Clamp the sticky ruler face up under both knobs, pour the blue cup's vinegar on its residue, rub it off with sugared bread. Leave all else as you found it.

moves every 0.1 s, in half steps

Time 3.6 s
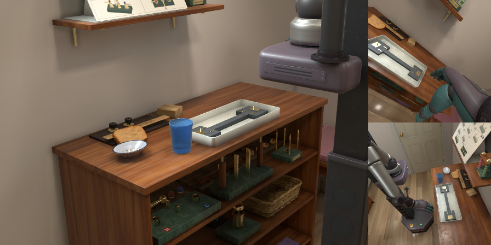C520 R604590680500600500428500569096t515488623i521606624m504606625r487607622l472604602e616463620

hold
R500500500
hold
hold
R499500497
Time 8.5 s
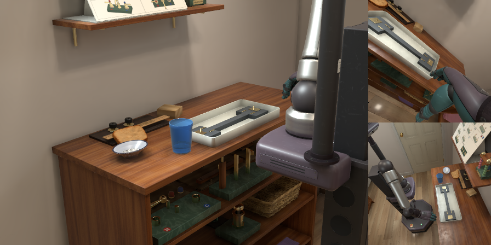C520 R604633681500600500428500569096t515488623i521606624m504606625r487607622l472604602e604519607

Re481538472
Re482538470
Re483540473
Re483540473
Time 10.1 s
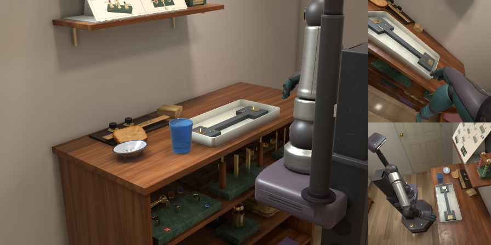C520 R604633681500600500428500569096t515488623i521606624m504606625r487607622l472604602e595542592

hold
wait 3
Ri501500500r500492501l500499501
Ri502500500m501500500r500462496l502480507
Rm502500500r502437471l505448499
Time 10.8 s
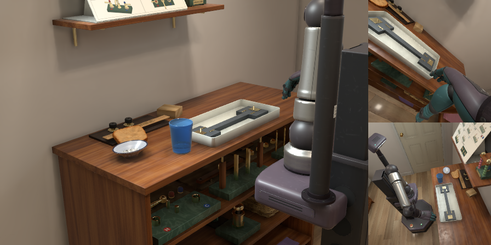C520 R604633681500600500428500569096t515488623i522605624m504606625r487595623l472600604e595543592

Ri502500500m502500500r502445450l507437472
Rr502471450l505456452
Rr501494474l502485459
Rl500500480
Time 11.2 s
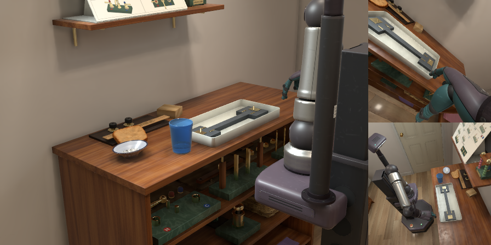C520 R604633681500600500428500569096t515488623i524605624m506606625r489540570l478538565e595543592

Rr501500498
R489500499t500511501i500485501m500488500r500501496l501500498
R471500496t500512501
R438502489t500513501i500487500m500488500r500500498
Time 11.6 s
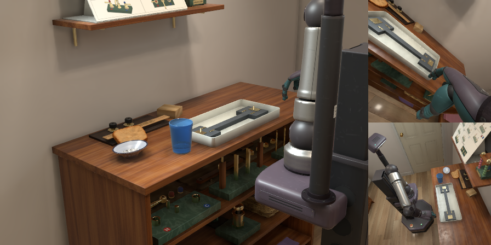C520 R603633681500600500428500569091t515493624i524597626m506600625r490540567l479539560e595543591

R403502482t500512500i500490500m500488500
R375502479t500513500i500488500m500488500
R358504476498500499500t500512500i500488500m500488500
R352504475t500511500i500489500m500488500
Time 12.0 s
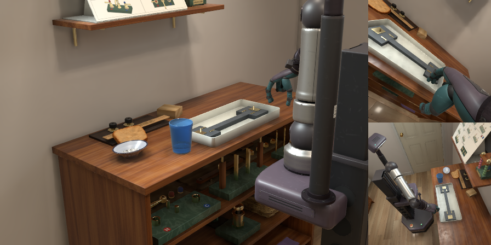C520 R582634677500600499428501569056t515511624i524580626m506584625r490540566l479539560e590542585

R350504474t500511500i500495500m500488500
R350504474500502500500t500509500i500495500m500495500
R350504474t500502500i500497500m500495500
R350504474500502500500t500502500
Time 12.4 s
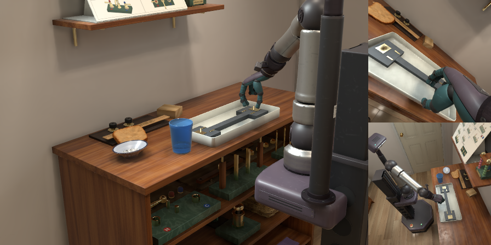C520 R555635673501600499428502569038t515521624i524573626m506574625r490540566l479539560e588541580

R350504474t500504499i500497499m500495499r500500499l500500499
R350504474500500500500t500502500i500499500m500499500r500500499l500501500
R349504476500500500500r500501500l500501500
R349504476r500500501l500500501
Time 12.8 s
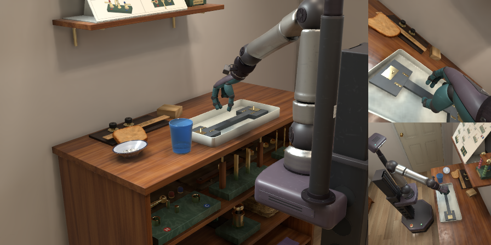C520 R529636669502600498428503569034t515522624i524571625m506571625r490540566l479540559e588542585

R349502476
R349502473500502500500
R350502474498502499500
R350504474r500500499
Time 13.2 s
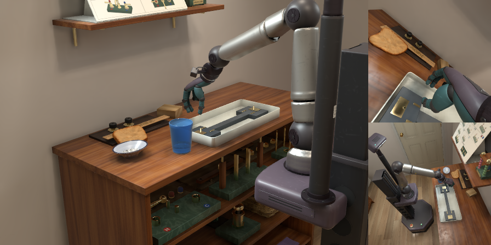C520 R502636664503600498428504570034t515522624i524571626m506571625r490540567l479539560e580543595

R352504475
R352504475
R352504475
R352504475500502500500
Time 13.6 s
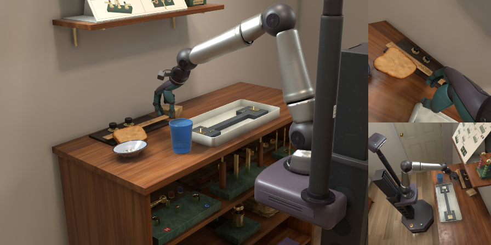C520 R478637661503600497428504570034t515522624i524571626m506571625r490540566l479539560e565548604

R353502474e400550535
R361502476e403554529
R374502478499500502500e409556522
R400502483
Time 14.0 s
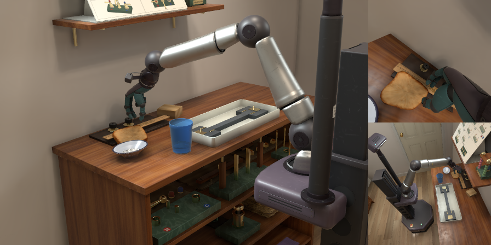C520 R449638656504600497429505570034t515522624i524571626m506571625r490540566l479539560e548557609

R430502487
R459500492
R481498497
hold
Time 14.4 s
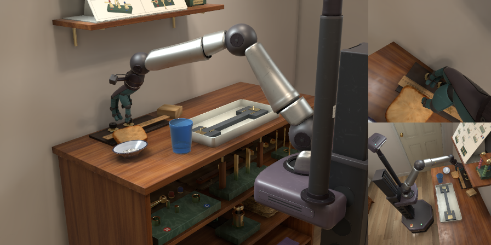C520 R439638654504600496429505570034t515522624i524571626m506571625r490540566l479539560e540563610

hold
R503498499500500500500
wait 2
R505510496
R505522491500498500500
R507538488
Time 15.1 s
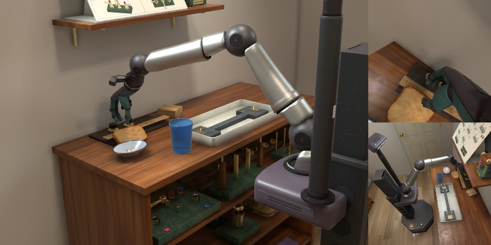C520 R439640653504600496429505570034t515522624i524571626m506571625r490540566l479539560e540563609

R507544488500498500500
R506540489
R504530493
R509518491
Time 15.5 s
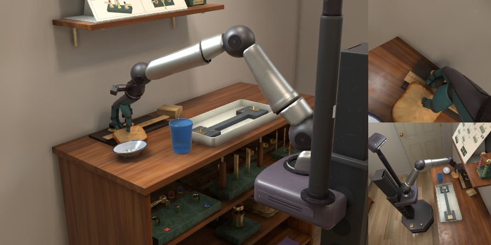C520 R440647651504600496428505569034t515522624i524571626m506571625r490540566l479539560e539563609

R515508490
R521500486
R523496487
R524496488
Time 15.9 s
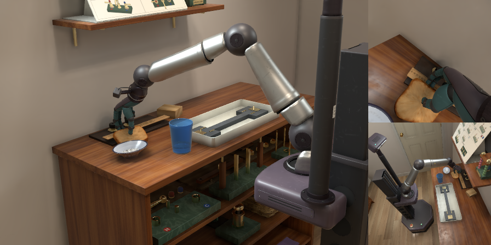C520 R442648649504600497428505569034t515522624i524571626m506571625r490540566l479539560e540562607

R524496488
R526498489
R525502491
R522506493
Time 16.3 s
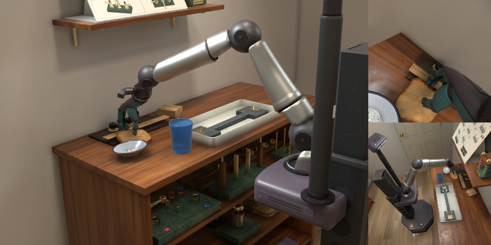C520 R446648647504600496428505569034t515522624i524571626m506571625r490540566l479539560e543559606

R519508494
R511498497
R505484503
R501466512
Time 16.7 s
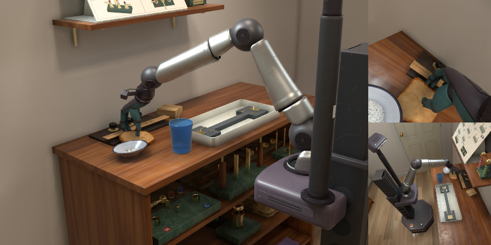C520 R448649647504600496428505569034t515522624i524571626m506571625r490540566l479539560e545558605

R499454520
R497448526
R498448529
R499464522
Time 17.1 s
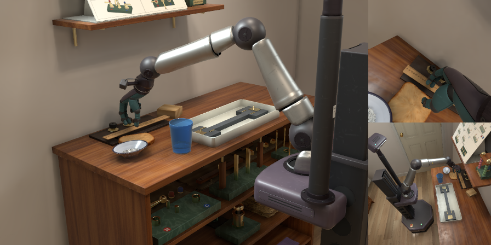C520 R448640651504600496428505569034t515522624i524571626m506571625r490540566l479539560e546557607

hold
hold
hold
hold
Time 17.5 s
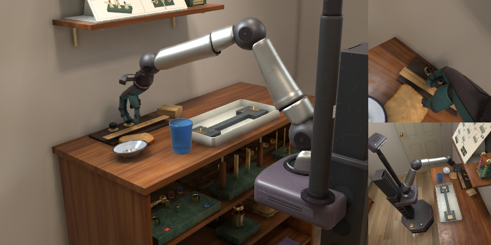C520 R447638652504600496428505569034t515522624i524571626m506571625r490540566l479539560e547557607

hold
R504498500
hold
R504496500
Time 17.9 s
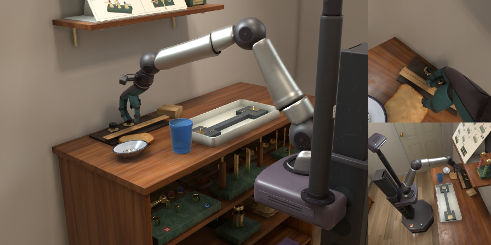C520 R448638652504600496428505569034t515522624i524571626m506571625r490540566l479539560e547557607

hold
hold
hold
hold
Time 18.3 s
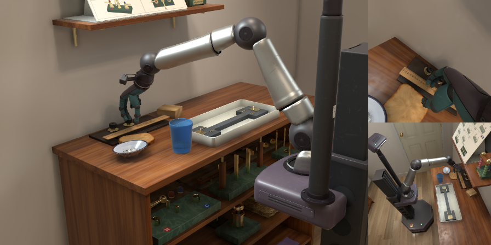C520 R448638652504600496428505569034t515522624i524571626m506571625r490540566l479539560e547557607

hold
hold
hold
Rt500498501i500504501m500498499
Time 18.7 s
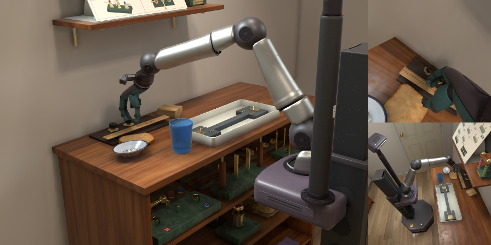C520 R448638652504600496428505569034t515522624i524571626m506571625r490540566l479539560e547557607

Rt500489502i498514502m499486490
Rt500477501i496525501m499475472
Rt500471498i492528497m500477461
Rt500476497i494521496m501486464
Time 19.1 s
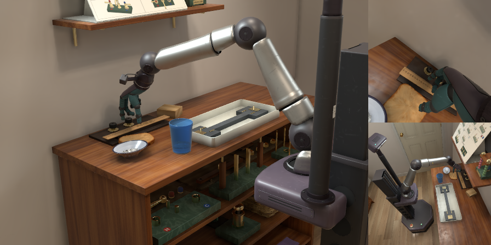C520 R448638652504600496428505569054t515502626i520595627m505547599r490540566l479539560e547557607

Ri495511497m501496479
Rm501498491
Rm500500494
Rt501506501i500497501
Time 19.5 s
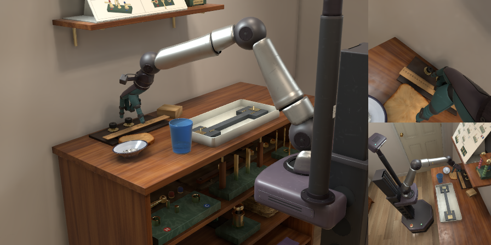C520 R448638652504600496428505569071t515488623i515605624m506543578r490540566l479539560e547557607

R505504512t500515501i500488502
R505512528501500503500t500515499i500488501
R507520551504500505500t500512495i500490500
R509526568506500506500t500510489
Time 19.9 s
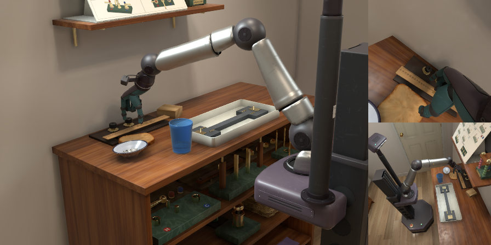C520 R448640657503600497428504569048t515504623i515591626m506544575r490540566l479539560e546558609

R508524566506500506500t501511484i500493489
R507520551t501511487i500489484
R505510528503500504500t501506492i501489483
Rt499501499i500495495
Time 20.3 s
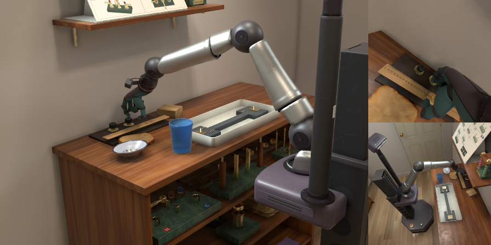C520 R449644666501600500428501569031t516516608i515580614m506544575r490540566l479539560e546561613

R503500504t500509498i500494499m500500498r500500499l500500498
R502498501t500502499i500501500m500500499r499500500l500500499
Rt501507498i501495497m500500498r500500499l500500498
Rt501509497i502491495m500500497r500500497l501500497
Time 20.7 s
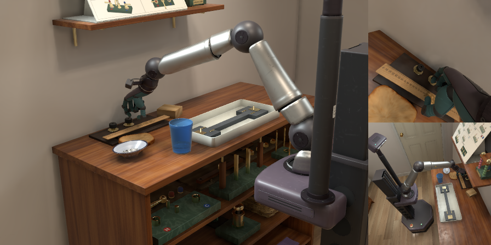C520 R449644667500600500428500569023t516521606i516576610m506544573r490540565l478539559e546561613

R503508499i502489496
R503520499t500494501i500503500m500500502r500500502l500500502
R503536499r500500502l500500502
R504546500
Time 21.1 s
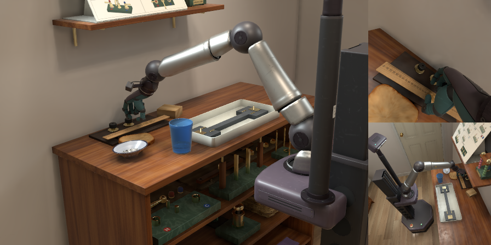C520 R449648667500600500428500570021t517522606i517572608m506543573r490540565l479539559e545562614

R504544500r500500501l500500501
R503534499e493512512
R501518498e496508512
Re498506508
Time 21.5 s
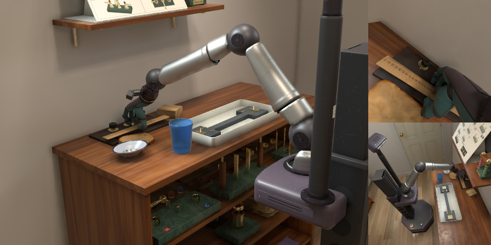C520 R449654667500600500428500569026t517518607i517575608m506544574r490540566l478539559e543563615

hold
Rt500503500i500496500
Rt500507500
Rt500503500i500497499m500500499r500501499l501500499
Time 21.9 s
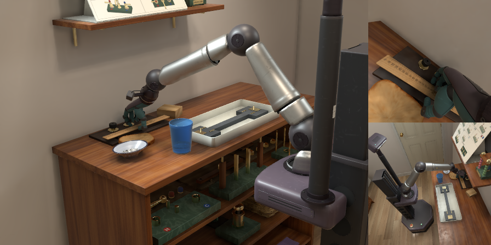C520 R449655666500600500428500569022t516521607i517572608m506544574r490540566l478539560e543564615

Rt501506500i501495500m501500500r500501500l501500500
Rt501506500i501495500
Rm500500501r500500501
Rt500498499i500499499
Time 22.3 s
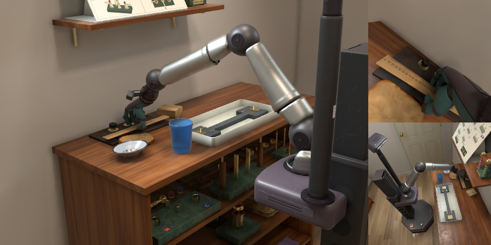C520 R449654667500600500428500569017t517525607i517570608m507544574r490541566l479539559e543564615

Rt499500498i500496498m500500498r500500498l500500499
Rm500500497r500500497l500500498
Rt500503499i500496499l500500497
Rt501504499i501495499m500500497r500500497
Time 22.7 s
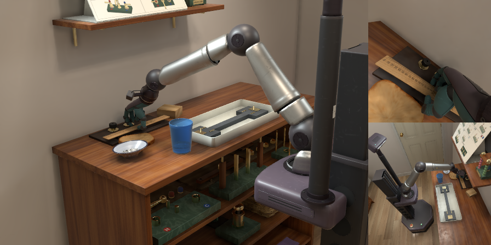C520 R449654667500600500428500570018t517524606i517569607m506544572r490540564l479539558e543564615

Rt501505499m500500497r500500497l500500498
Rt500506498i501494498m500500497l500501498
R502500501i501493498m500500497r500500497l501501498
Rt500507498i501492497m500500497l501501498
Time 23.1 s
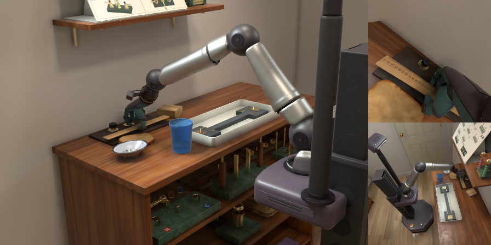C520 R449654667500600500428500569017t517524607i517569608m506544568r490540561l479540555e543564615

hold
R503496499t500508498i501491497m500500497r500501498l500500498
R503488499
R503474499
